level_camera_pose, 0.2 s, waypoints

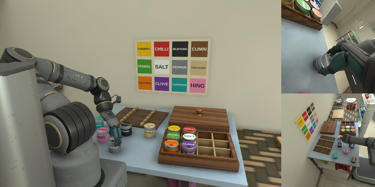R -113 428 766, 0 100 -1, 46 0 -89, 52, tips 13 7 105, 17 72 106, 3 70 106. Base. Camera 478, -1 30 95, 100 3 0
R472607442500600499546500411052t500500500i500500500m500500500 B500500500

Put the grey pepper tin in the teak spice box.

R472607441500600500546500411041t500505500i500496500m500498499
